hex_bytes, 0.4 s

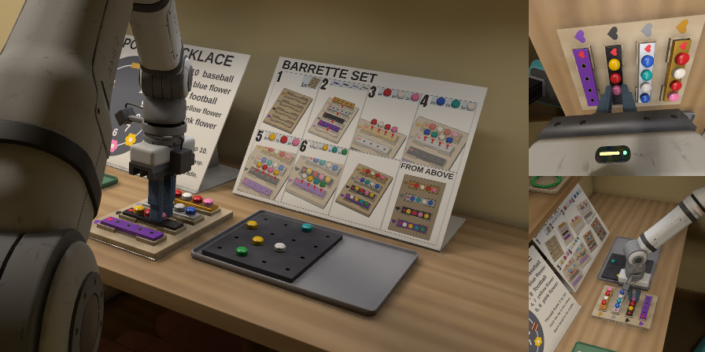R -141 378 929, -1 100 0, 48 0 88, 16. Camera 419, 2 31 95, 100 -8 0

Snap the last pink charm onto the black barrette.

8048068047F87F3801BBA
